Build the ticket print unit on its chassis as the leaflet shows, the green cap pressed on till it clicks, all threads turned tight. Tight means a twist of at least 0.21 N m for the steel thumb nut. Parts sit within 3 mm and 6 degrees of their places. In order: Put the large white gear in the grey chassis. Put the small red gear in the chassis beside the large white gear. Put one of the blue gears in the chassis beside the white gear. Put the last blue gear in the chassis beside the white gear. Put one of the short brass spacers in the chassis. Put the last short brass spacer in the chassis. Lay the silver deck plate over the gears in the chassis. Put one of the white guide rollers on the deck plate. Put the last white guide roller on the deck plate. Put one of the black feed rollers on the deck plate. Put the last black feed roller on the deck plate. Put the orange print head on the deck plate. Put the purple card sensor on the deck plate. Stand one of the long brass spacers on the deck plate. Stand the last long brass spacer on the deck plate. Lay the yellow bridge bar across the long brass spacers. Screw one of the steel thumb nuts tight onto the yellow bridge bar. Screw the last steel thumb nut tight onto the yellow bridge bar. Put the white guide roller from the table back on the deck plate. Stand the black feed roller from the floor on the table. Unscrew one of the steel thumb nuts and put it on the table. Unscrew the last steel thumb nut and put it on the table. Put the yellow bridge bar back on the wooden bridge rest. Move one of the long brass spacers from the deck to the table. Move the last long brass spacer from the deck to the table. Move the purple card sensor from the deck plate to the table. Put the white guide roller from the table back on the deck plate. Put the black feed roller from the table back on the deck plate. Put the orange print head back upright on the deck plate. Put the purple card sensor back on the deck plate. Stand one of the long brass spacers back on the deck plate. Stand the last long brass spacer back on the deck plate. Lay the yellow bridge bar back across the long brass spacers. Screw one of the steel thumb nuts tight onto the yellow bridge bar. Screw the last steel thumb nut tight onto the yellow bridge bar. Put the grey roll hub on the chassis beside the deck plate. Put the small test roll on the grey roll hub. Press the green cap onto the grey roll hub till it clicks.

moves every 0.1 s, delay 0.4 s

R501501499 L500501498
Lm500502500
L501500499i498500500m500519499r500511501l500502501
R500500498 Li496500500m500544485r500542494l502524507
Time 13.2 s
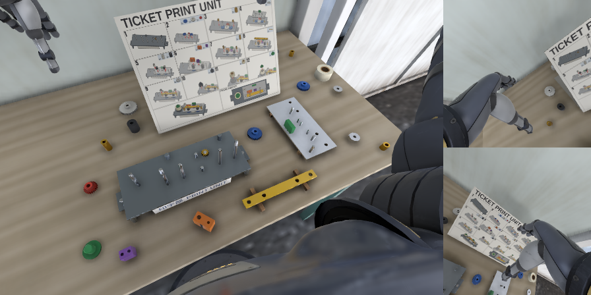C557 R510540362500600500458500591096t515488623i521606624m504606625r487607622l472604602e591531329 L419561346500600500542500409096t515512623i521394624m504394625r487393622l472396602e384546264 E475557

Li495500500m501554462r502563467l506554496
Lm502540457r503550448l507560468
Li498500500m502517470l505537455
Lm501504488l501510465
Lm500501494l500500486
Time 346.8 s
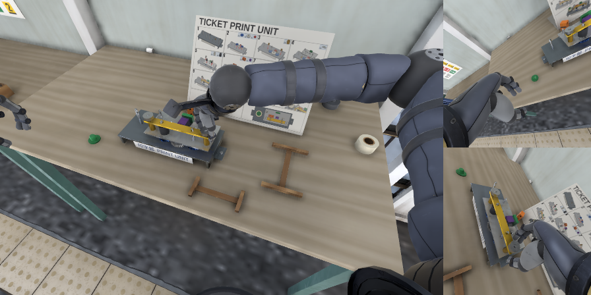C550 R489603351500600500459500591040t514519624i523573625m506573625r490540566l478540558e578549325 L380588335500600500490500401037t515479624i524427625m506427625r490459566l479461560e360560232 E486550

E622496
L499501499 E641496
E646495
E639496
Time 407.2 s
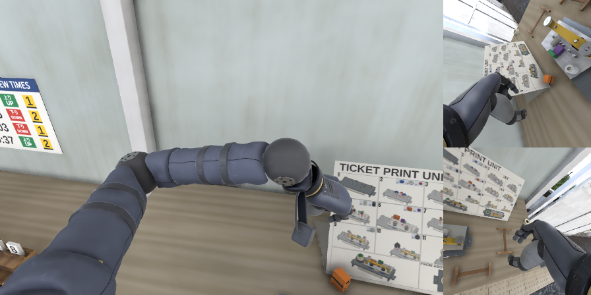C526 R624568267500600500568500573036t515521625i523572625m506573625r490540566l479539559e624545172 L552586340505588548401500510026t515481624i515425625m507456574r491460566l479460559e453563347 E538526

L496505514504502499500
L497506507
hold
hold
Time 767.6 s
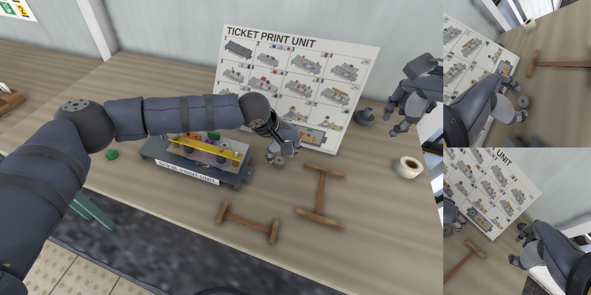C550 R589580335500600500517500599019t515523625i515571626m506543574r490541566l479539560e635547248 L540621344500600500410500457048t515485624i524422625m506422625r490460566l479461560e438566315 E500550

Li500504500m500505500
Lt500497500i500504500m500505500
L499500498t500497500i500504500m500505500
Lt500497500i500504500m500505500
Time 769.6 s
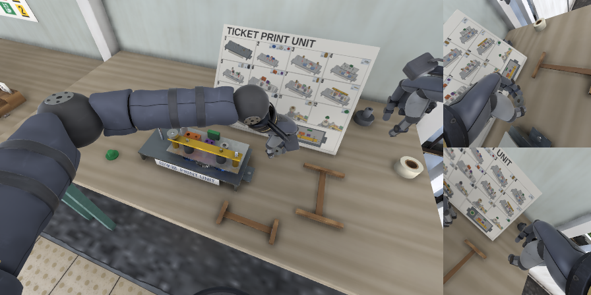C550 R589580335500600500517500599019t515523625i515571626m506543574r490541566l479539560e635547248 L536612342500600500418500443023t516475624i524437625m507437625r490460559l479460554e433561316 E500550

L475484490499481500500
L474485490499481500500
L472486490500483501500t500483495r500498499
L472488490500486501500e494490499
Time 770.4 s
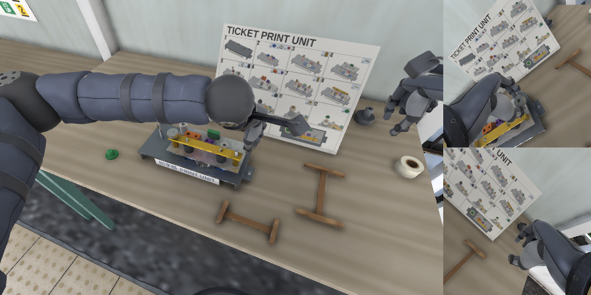C550 R589580335500600500517500599019t515523625i515571626m506543574r490541566l479539560e635546248 L515596335501600501461501408022t516474624i524437625m506438625r490458556l478459551e422552314 E500550

Lt500488497i499505498m500507497
hold
hold
L499501500502500502500
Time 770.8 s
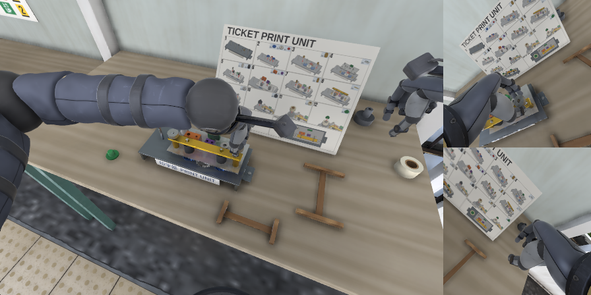C550 R589580335500600500517500599019t515523625i515571626m506543574r490541566l479539560e635547248 L509596333501600500468500405022t516474624i524437625m506437625r490457556l478459551e417551313 E500550

L499503501503500504500
L500505500502500504500
L500506499501500503500
L499506499
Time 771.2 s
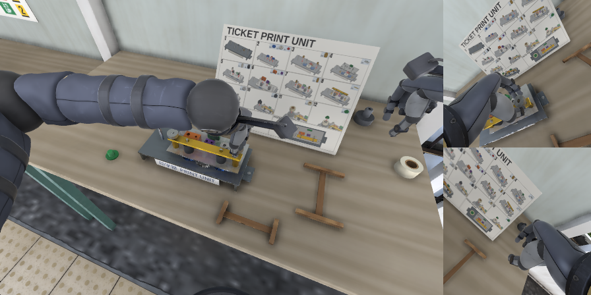C550 R589580335500600500517500599019t515523625i515571626m506543574r490541566l479539560e635547248 L509596332500600500468500405023t516475624i524437625m507437625r490457556l478459551e417551313 E500550

L499507499
L499508499
L499509498501502500500
L499506498501515500500
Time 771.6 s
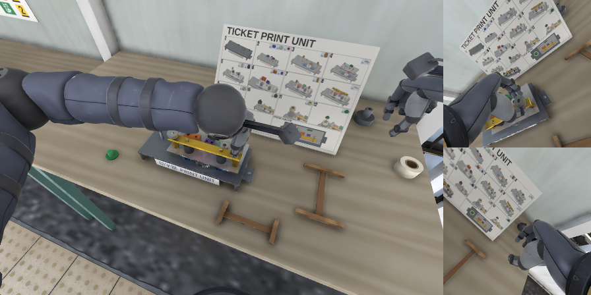C550 R589580335500600500517500599019t515523625i515571626m506543574r490541566l479539560e635547248 L509598333495600503468501405023t516475624i524437625m507437625r490457556l478459551e419551314 E500550

L500502498500528500500t501487497i499504499m499508497
L499502498499534499500t502485496i499505499e482499494
L499502498500533499500t502483496i499506499m499509497
L500501499500522499500t501482495m500509496
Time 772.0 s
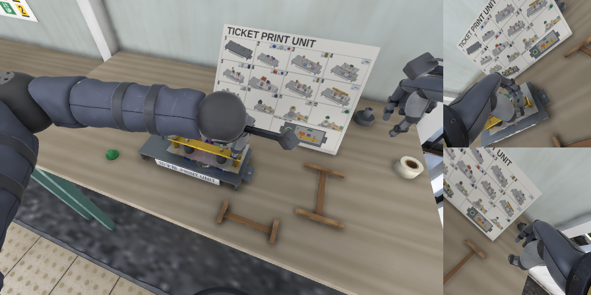C550 R589580335500600500517500599019t515523625i515571626m506543574r490541566l479539560e635547248 L509601333494600503467501406023t515475624i524437625m507437625r490457556l478459551e420552314 E500550

hold
hold
hold
L501501508497500498500t500491498i499503499m500504498
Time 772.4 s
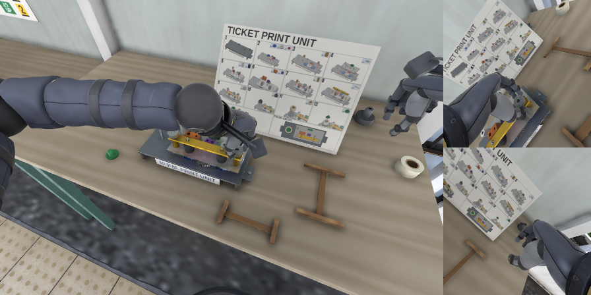C550 R590579335500600500517500599019t515523625i515571626m506543574r490541566l479539560e636546248 L509600333496600506430501428022t516474624i524437625m506438625r490457556l478459551e410552311 E500550

L502501516494500496500t500499500i500499500m500500501
L504500520496500497500t500499500i500497500m500497501
L509501518t499497499i501495500m500494501
L514501511t500494499i500495500m500494500
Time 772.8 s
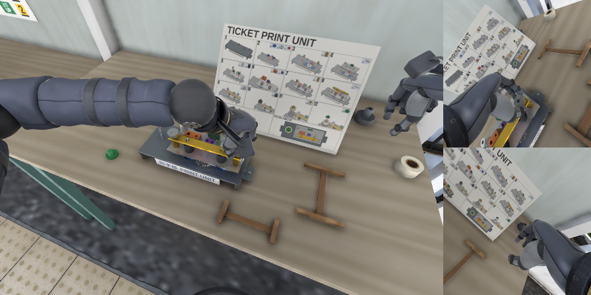C550 R590579335500600500517500599019t515523625i515571626m506543574r490541566l479539560e635546248 L509600333497600506425501434022t517475624i524438625m506438625r490457556l478459551e409552310 E500550

L518500502t503495499i500492500m500491500r500501502l500501501
L517499493t506494499m500492500r500500504l501503503
L514500485t508496500i500495500r500501505l500502505
L508500480t513497501r500501503
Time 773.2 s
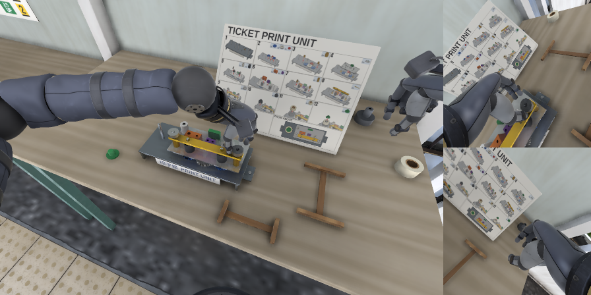C550 R590579335500600500517500598019t515523625i515571626m506543574r490541566l479539560e636546248 L511601340500600500425500434035t513487625i524436625m506437625r490457556l478459551e410553311 E500550

L502500476t516502502r500503504l500500502
L492501479t513509502l501500502
L484502487t507511502r500501503e494499498
L481501497t498503500r500500502l501500502e494496498
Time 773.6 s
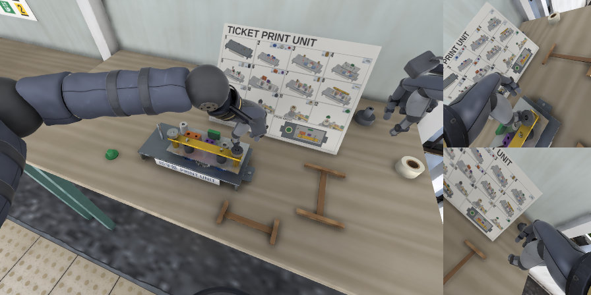C550 R590580334500600500517500599019t515523625i515571626m506543574r490541566l479539560e636546247 L516601340500600500425500434035t504478622i524428625m506428625r490458560l479461554e415553312 E500550

L483501504t494499500r500500502l500500502
L489501510t494498500r500500502
L494499514t495497500l500500501
L500500515t495495499
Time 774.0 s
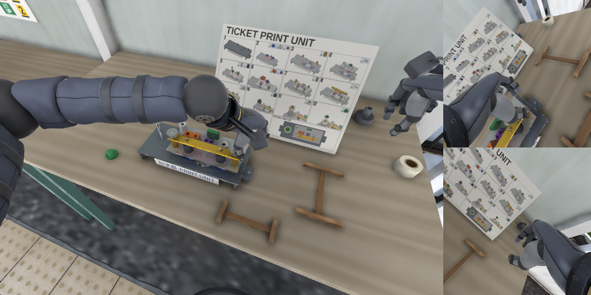C550 R589580335500600500517500599019t515523625i515571626m506543574r490541566l479539560e635546248 L515601334500600500425500434037t521479624i524427625m506427625r490460563l479461557e412553312 E500550

L507500514t495491499
L514501509t497489499
L517500503t501488499
L517500494t505489499
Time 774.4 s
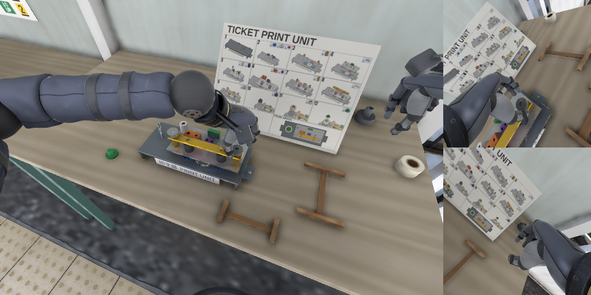C550 R589579335500600500517500599019t515523625i515571626m506543574r490541566l479539560e635546248 L510600337500600500425500434044t518486625i524427625m506427625r490460566l479461559e408552310 E500550

L514500486t508493500
L507500481t509498501
L499501480t509504501
L491502483t506507501
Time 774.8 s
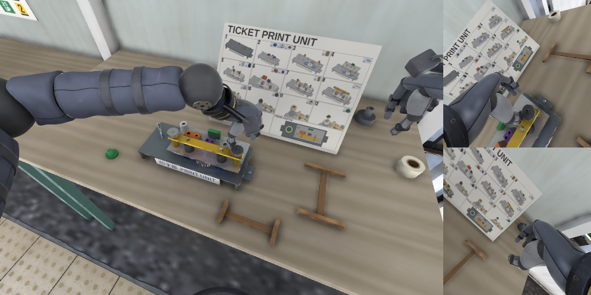C550 R590579335500600500517500599019t515523625i515571626m506543574r490541566l479539560e636546247 L514600341500600500425500434038t507480624i524427625m506427625r490460566l479461559e413552311 E500550

L485502489t503509501
L483501497t500508501
L484501503t497507501
L487501510t495505501
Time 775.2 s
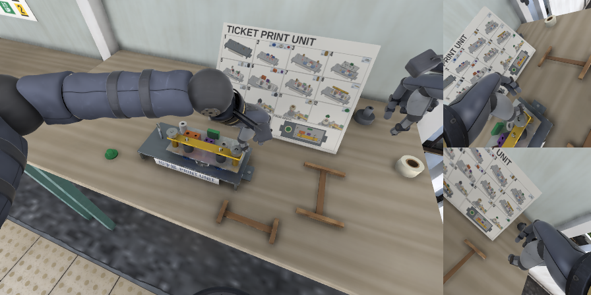C550 R589579335500600500517500599019t515523625i515571626m506543574r490541566l479539560e635546248 L517600336500600500425500434027t514469623i524427625m506427625r490460566l479461559e415552312 E500550

L492501515t494502500e505496502
L500501516t494498500e513496505
L508500514t494494500
L514500508t497492500
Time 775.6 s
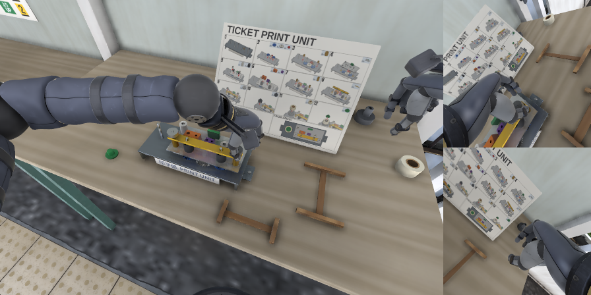C550 R589579335500600500517500599019t515523625i515571626m506543574r490541566l479539560e635546248 L511600334500600500425500434038t522480624i524427625m506427625r490460566l479461559e409553310 E500550

L517500502t501489499
L517500493t505489499
L514500486t509491499
L508500480t512496500
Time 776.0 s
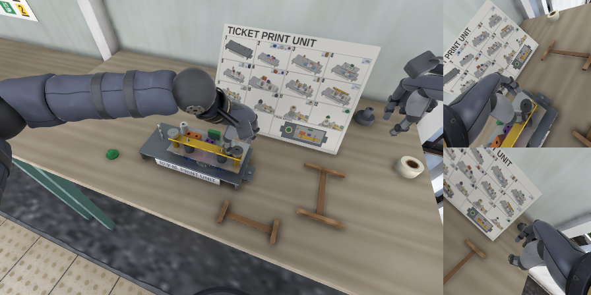C550 R590579335500600500517500599019t515523625i515571626m506543574r490541566l479539560e636546248 L511601340500600500425500434046t512488625i524427625m506427625r490460566l479461559e410553310 E500550

L500501479t511503501
L492502482t508508502
L485502488t504510502
L483501497t500509502
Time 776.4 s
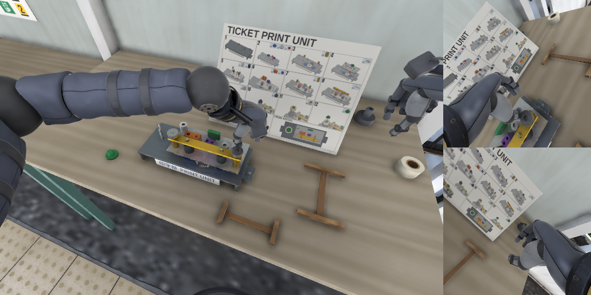C550 R590580334500600500517500599019t515523625i515571626m506543574r490541566l479539560e635546247 L516601339500600500425500434030t507472622i524427625m506427625r490460566l479461559e415553312 E500550

L484501504t497505501
L488501510t495502500
L493501514t493499500
L500500515t493496499
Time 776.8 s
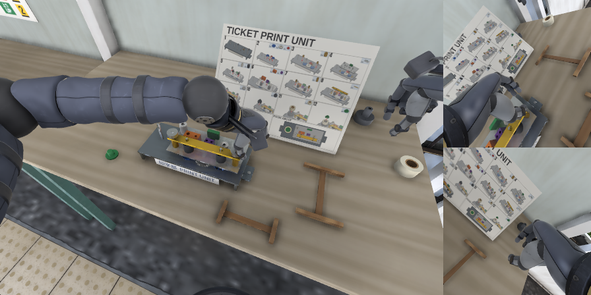C550 R589580335500600500517500598019t515523625i515571626m506543574r490541566l479539560e635546248 L514601333500600500425500434034t520476624i524427625m506427625r490460566l479461559e412553312 E500550

L507500514t494493499
L514500509t497490499
L517500502t501489499e525497509
L517500493t504489499
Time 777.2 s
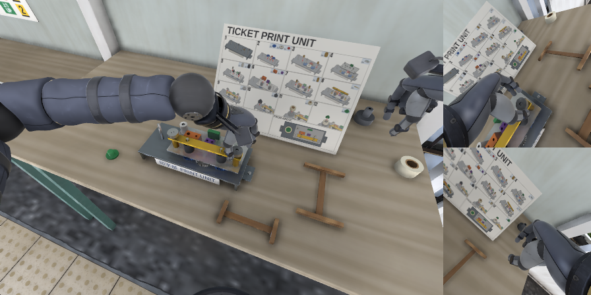C550 R589579335500600500517500599019t515523625i515571626m506543574r490541566l479539560e635546248 L510601336500600500425500434043t520485625i524427625m506427625r490460566l479461559e408554310 E500550

L514500486t508492500
L508501481t510497501
L500502479t510503502
L491502482t508508502
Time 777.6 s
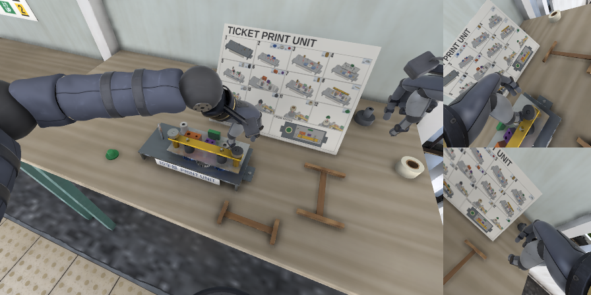C550 R590580335500600500517500599019t515523625i515571626m506543574r490541566l479539560e636546247 L514602341500600500425500434040t507482624i524427625m506427625r490460566l479461559e413554311 E500550

L485502488t504510502
L483501496t500509501
L483501502t498507500
L486501500t496505500
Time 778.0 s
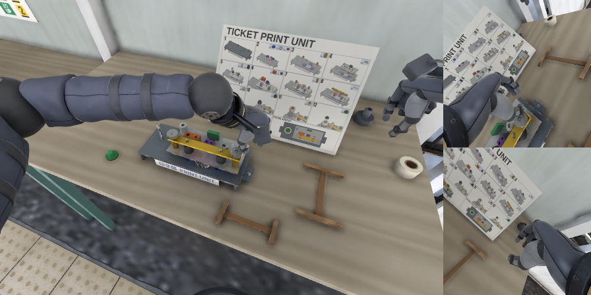C550 R589580335500600500517500599019t515523625i515571626m506543574r490541566l479539560e635547247 L517602336500600500425500434027t515469623i524427625m506427625r490460566l479461559e415554312 E500550

L490501495500498500500t495502500
L494501494500486500500t496499500
L497500497500473500500t497498500e523496509
L500500498500466500500
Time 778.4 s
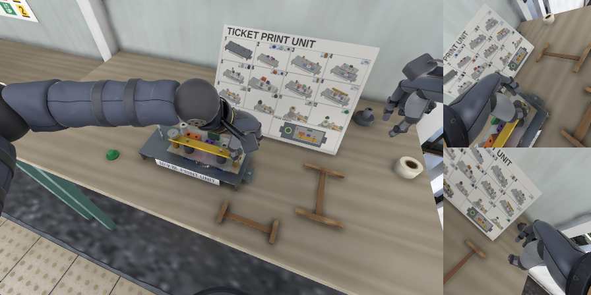C550 R589580335500600500517500599019t515523625i515571626m506543574r490541566l479539560e635547248 L511602334500600500425500434038t521480625i524427625m506427625r490460566l479461559e409554310 E500550

L500500499500467500500t500498500
L500501498500479500500t500499500
hold
hold
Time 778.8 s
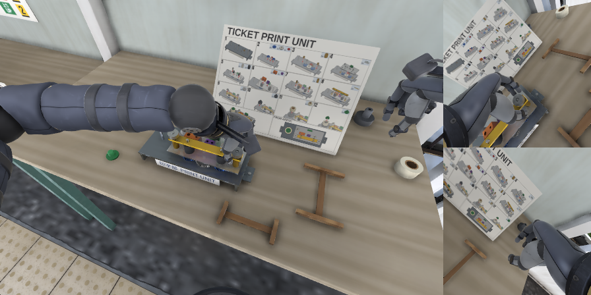C550 R590580335500600500517500599019t515523625i515571626m506543574r490541566l479539560e636547248 L509602332500600500440500420039t515481625i524427625m506427625r490460566l479461559e410554310 E500550

hold
hold
hold
hold
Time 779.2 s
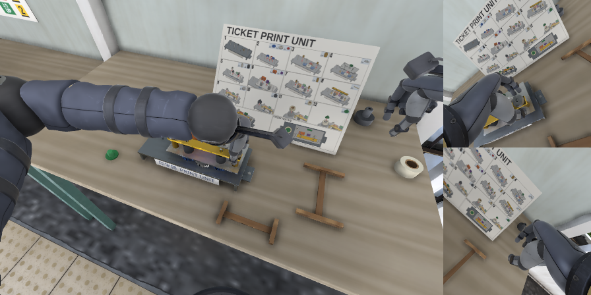C550 R589580335500600500517500598019t515523625i515571626m506543574r490541566l479539560e635546248 L509602332500600500468500405038t515480625i524427625m506427625r490460566l479461559e416553313 E500550

L499501499
L499501499
hold
hold
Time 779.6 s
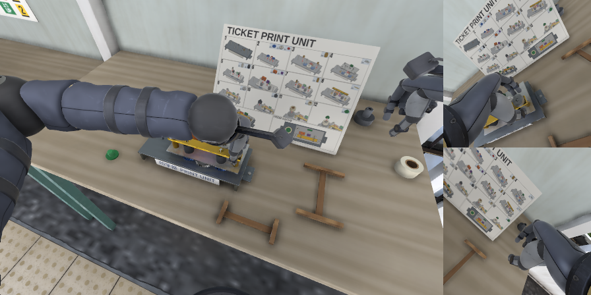C550 R589580335500600500517500599019t515523625i515571626m506543574r490541566l479539560e635546248 L509602332500600500467500405038t515480625i524427625m506427625r490460566l479461559e417553313 E500550

L495501509
L491500518
L493500520500499500500
L499500518
L507501514t501493499
L513501510t503492499e519498506
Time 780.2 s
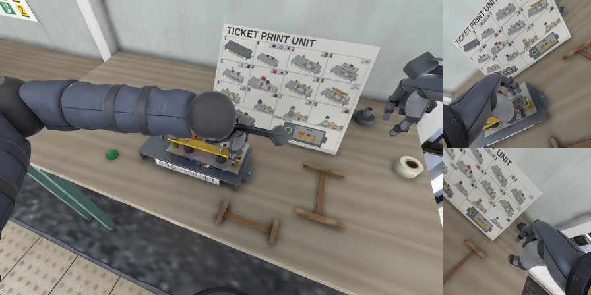C550 R589580335500600500517500599019t515523625i515571626m506543574r490541566l479539560e635546248 L508602335500600500467500406039t515481625i524427625m506427625r490460566l479461559e416553313 E500550

L517500502t506491499
L518500494t509493500
L515500486t510498500
L509501481t510504501
